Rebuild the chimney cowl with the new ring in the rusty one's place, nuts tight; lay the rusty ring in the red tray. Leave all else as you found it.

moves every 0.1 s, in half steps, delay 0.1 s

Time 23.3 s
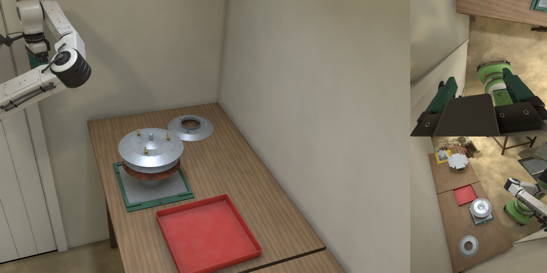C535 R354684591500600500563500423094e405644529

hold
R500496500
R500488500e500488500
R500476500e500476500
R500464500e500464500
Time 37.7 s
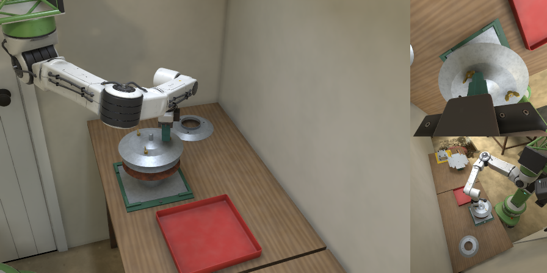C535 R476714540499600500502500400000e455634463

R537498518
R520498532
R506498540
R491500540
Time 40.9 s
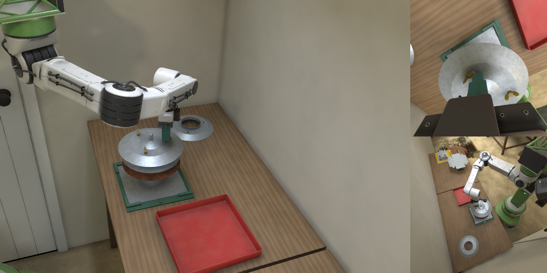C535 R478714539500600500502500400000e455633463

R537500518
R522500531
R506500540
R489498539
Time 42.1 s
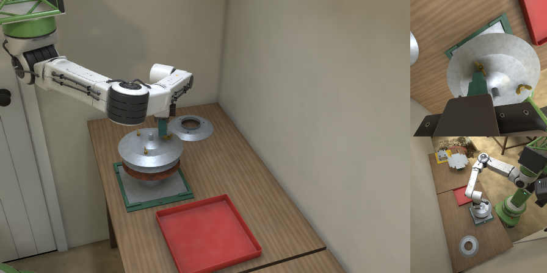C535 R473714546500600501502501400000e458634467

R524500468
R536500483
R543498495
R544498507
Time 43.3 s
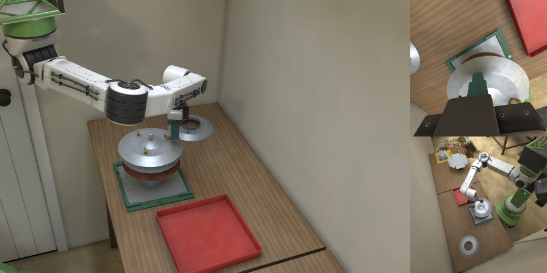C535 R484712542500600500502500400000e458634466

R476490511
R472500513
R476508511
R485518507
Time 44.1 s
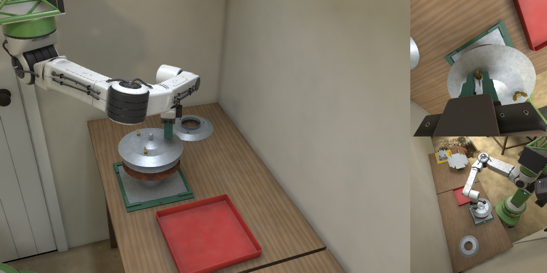C535 R478714545500600500502500400018e458634467

R499500498500500500482
hold
hold
hold
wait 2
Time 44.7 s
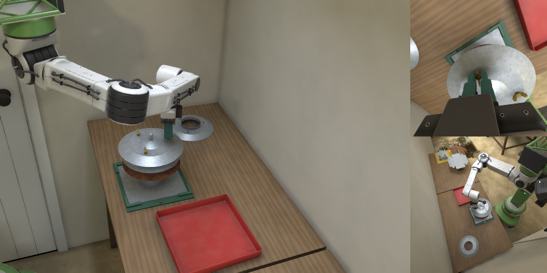C535 R478714544500600500502500400013e458634467

hold
hold
R500494500
R500492500
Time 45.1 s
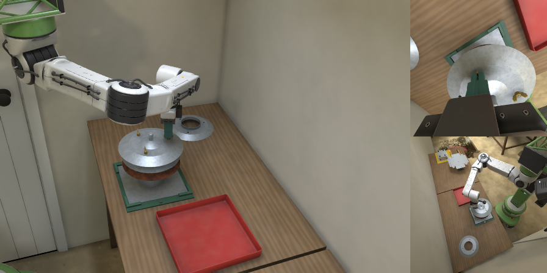C535 R478714544500600500502500400002e458634467

R500494500
hold
hold
R504480499500504500500
R511460496500508500500
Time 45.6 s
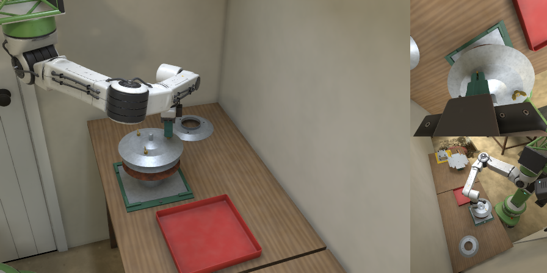C535 R478713544500600500502500400002e458633467

R538458486500516500500
R566470476500526500500
R587486469500530500500
R593502468500530500500
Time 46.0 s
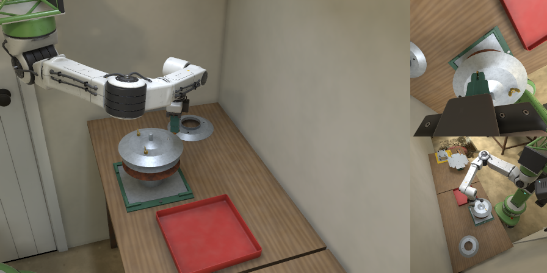C535 R486705542500600500490500400002e457629466

R591524468500532500500
R582542469499534498500
R570564475499534498500
R555580481499534498500
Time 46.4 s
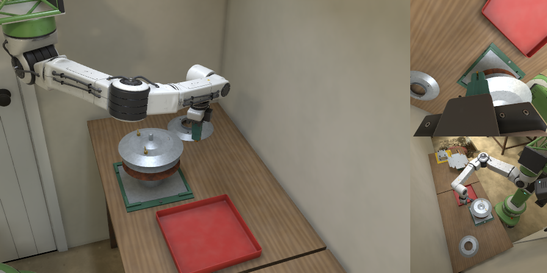C535 R505710535499600500467500406002e459633469

R541594485499532498500
R530600489499530498500
R519604492499530498500
R511604496500526500500
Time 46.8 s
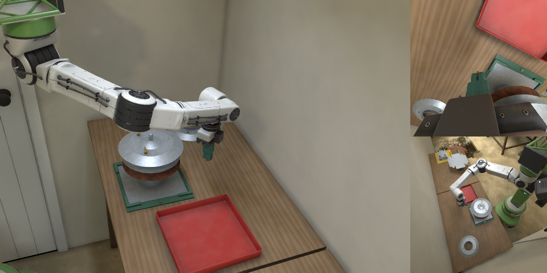C535 R515729531499600500445500416002e462645474

R506600498500522500500
R502594499499516498500
R498574501499508498500
R498552501
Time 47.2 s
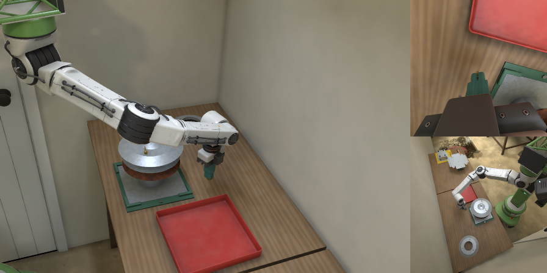C535 R517750531499600500432499427002e462658479

R500526500
hold
hold
hold
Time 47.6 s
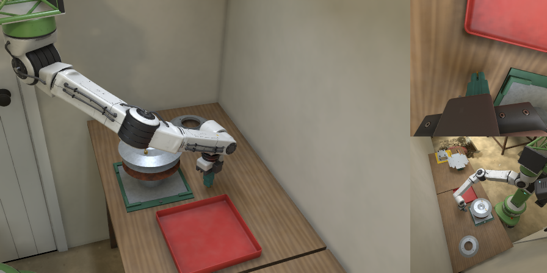C535 R517757531500600500431500427002e462662481

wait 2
R500504500
R500508500
R500510500
R500508500
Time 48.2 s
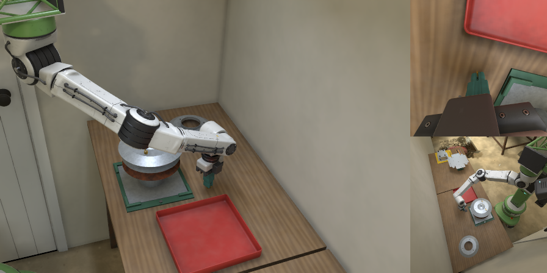C535 R517758531500600500431500427002e462663481

R498508501
R500508500
R500508500
R500500500
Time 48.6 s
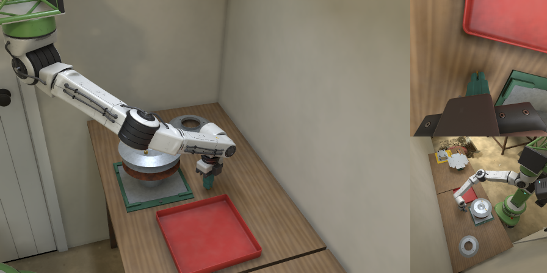C535 R517760531500600500431500427002e462664482

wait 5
R500500500500500500516
hold
hold
hold
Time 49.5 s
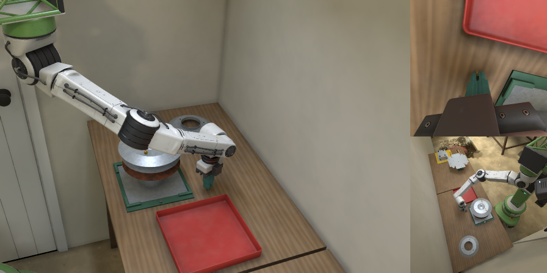C535 R517760531500600500431500427004e462664482

hold
hold
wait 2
R499474498
R499448498500502500500
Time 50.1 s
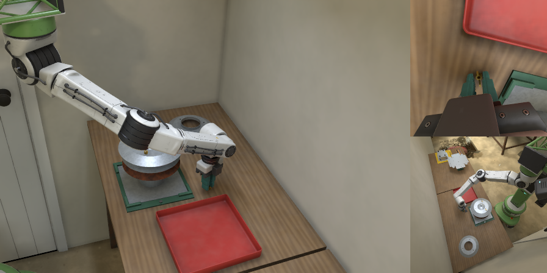C535 R517760531500600500431500427018e462664482

R500422500500504500500
R499408502500504500500
R494396502500508500500
R490392501500510500500
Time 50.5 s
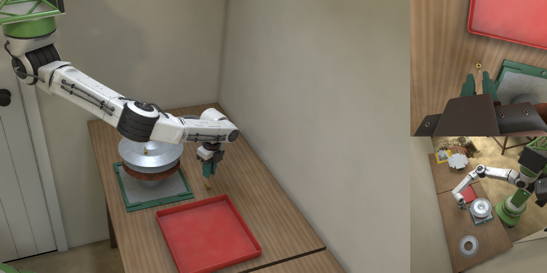C535 R516742531500600500429500429018e463655477

R483390505501512502500
R477392507501512502500
R464398511500514500500
R450404515500514500500
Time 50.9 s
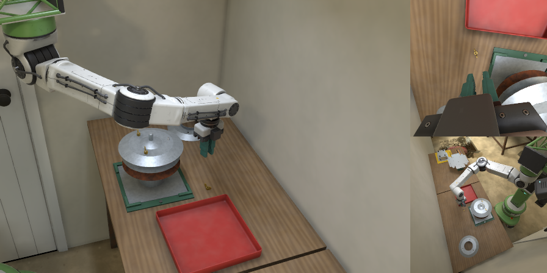C535 R513722532500600500424500435018e461640472

R432420519501514502500
R417440523499516502500
R404466527500514500500
R396486530500512500500e487488485
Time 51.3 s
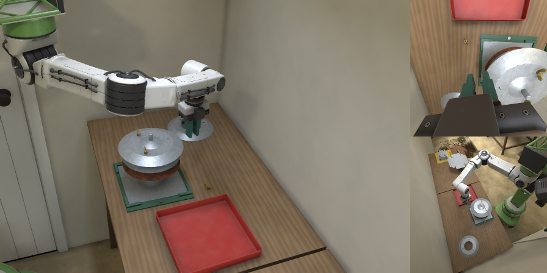C535 R499705536500600500417500444018e458628467

R394496530501512502500e490492488
R394500530501512502500e498492501
R392500531501512502500
R395502532501512502500
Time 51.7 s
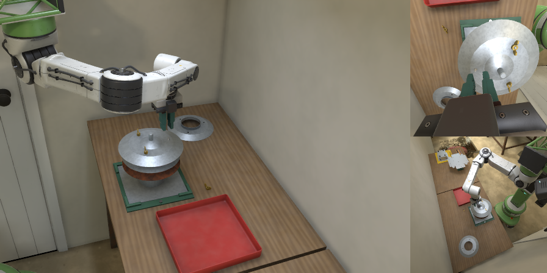C535 R477703542500600500412500452018e455624465

R398512529501514502500
R408522526500514500500
R436536517500510500500
R467546508501508502500
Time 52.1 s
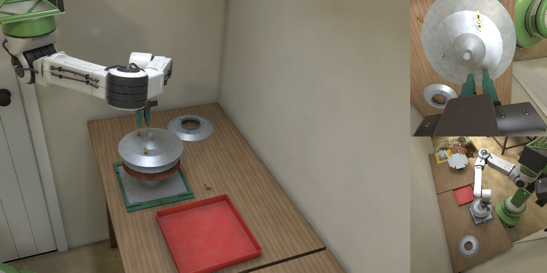C535 R453706548500600500408500461018e458624468

R489542504501504502500
R496530501
R500516500
hold
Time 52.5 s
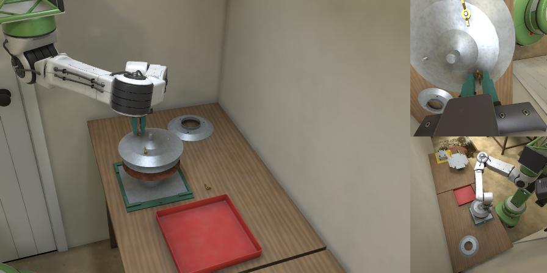C535 R451714549500600500407500464018e461630471

hold
R500500500500500500482
hold
hold
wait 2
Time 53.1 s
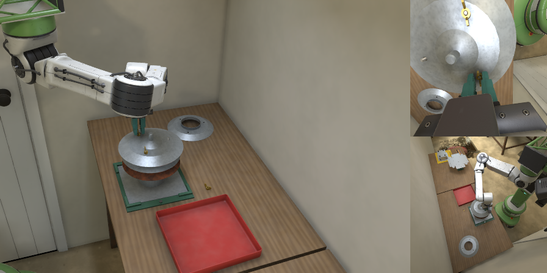C535 R451715549500600500407500464011e461631471

hold
hold
hold
R502498499500454500500
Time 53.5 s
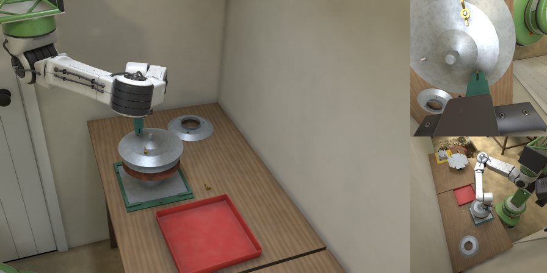C535 R451715549500600500407500464002e461631471

R502498499500410500500
R502498499500392500500
R502498499502388499500
R502498499502388499500e499486502
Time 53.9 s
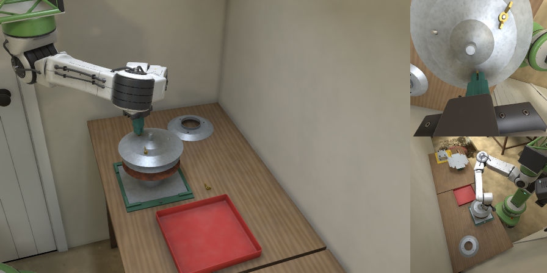C535 R451715549499600500445499416002e461628472

R502498499500396500510
R502498499500434500507
R502498499500474500500
hold
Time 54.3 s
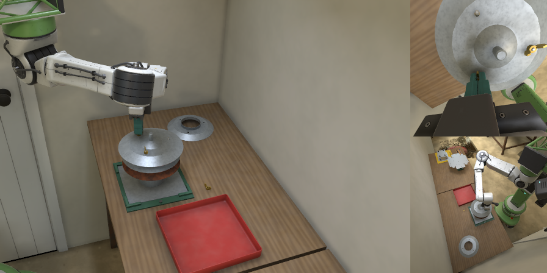C535 R451714549500600500502500400010e461625473

hold
R498500501
hold
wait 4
R500486500
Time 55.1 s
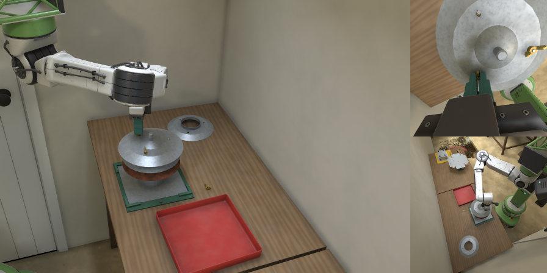C535 R451714549500600500502500400008e461625473

R499476498
R499480484
R502494472500500500492
R501510477
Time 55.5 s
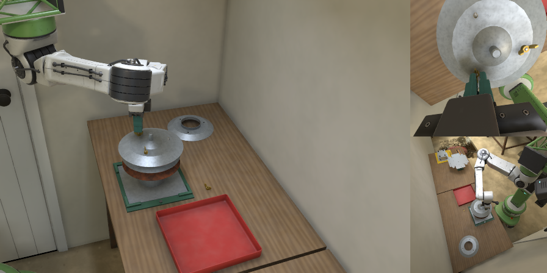C535 R451711546500600500502500400008e460622471

R503520489
R521516502
R540508513
R530502529
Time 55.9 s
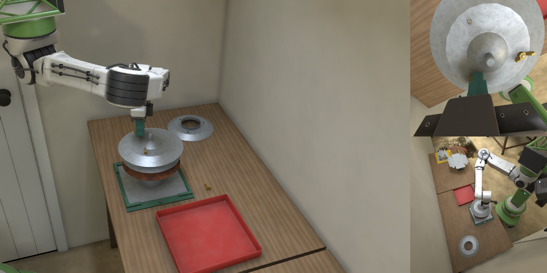C535 R454714545500600500502500400000e458624469

R510500539
R491500540
R476500532
R464498517
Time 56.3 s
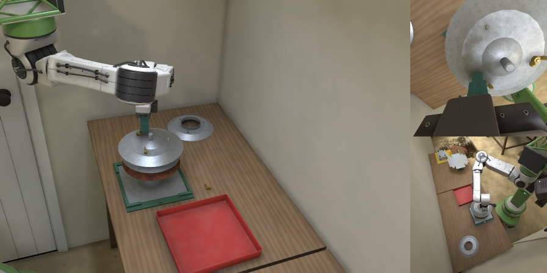C535 R455715552500600499502499400000e463625476

R456498505
R454498493
R461500483
R478500469
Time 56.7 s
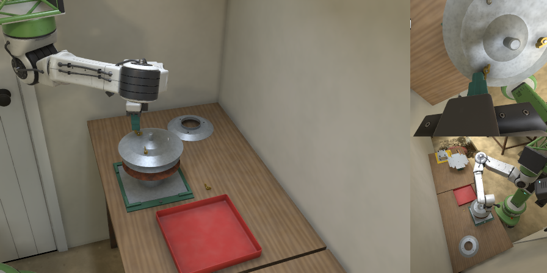C535 R448714553500600500503500400000e464625478

R493500458
R508498458
R524498468
R536500483
